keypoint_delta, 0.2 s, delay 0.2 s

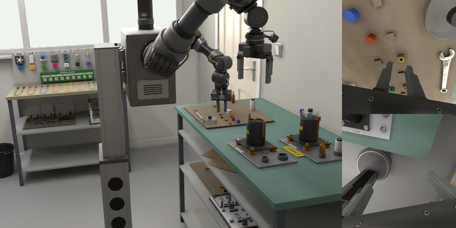R 285 273 1377, 0 100 0, 64 0 -77, 110. L 270 600 2142, 9 94 32, -96 0 28, 26. Base. Camera 666, -1 28 96, 100 3 0

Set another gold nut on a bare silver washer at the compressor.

R501501499 L497510504502501501502500501 B500500500
